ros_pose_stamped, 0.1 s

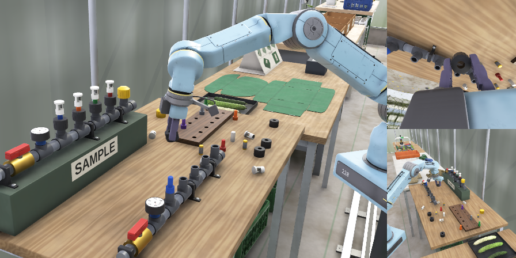R 740 -88 139, 14 -3 -99, -14 -99 1, 32. Base. Camera 1078 882 571, -35 -86 -37, -93 36 5
pose: {position: {x: 0.7398, y: -0.0884, z: 0.1386}, orientation: {x: 0.995, y: -0.071, z: 0.072, w: 0.008}}
gripper: {position: 0.0317}
base: {forward: 0.0000, left: 0.0000, turn_left: 0.000}

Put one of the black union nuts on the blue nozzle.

pose: {position: {x: 0.7507, y: -0.0477, z: 0.1456}, orientation: {x: 0.993, y: 0.083, z: 0.078, w: -0.033}}
gripper: {position: 0.0259}
